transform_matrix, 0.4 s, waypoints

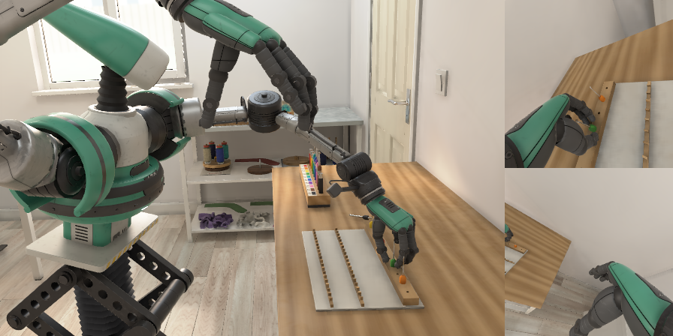R 482 -387 435, 0 0 -100, 100 0 0, 96, tips 15 -12 123, 21 106 124, 4 106 125, -13 107 122, -28 104 102. L 670 50 39, 4 -2 -100, -83 55 -5, 19, tips 15 -30 124, 24 -64 125, 7 -64 125, -10 -40 66, -21 -39 60. Base. Camera 603 -880 522, -24 93 -28, 97 24 -5
right matrix: -0.001 1.000 0.001 0.482 1.000 0.001 0.000 -0.387 0.000 0.001 -1.000 0.435; gripper: 0.096; thumb: 0.015 -0.012 0.123; index: 0.021 0.106 0.124; middle: 0.004 0.106 0.125; ring: -0.013 0.107 0.122; little: -0.028 0.104 0.102
left matrix: -0.550 -0.834 0.042 0.670 -0.835 0.549 -0.022 0.050 -0.005 -0.047 -0.999 0.039; gripper: 0.019; thumb: 0.015 -0.030 0.124; index: 0.024 -0.064 0.125; middle: 0.007 -0.064 0.125; ring: -0.010 -0.040 0.066; little: -0.021 -0.039 0.060
base: 0.000 0.000 0.000

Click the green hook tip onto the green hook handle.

right matrix: -0.001 1.000 0.001 0.482 1.000 0.001 0.000 -0.387 0.000 0.001 -1.000 0.434
left matrix: -0.549 -0.834 0.042 0.670 -0.835 0.549 -0.022 0.051 -0.005 -0.047 -0.999 0.038; gripper: 0.015; thumb: 0.015 -0.034 0.124; index: 0.024 -0.060 0.125; middle: 0.007 -0.060 0.125; ring: -0.010 -0.040 0.067
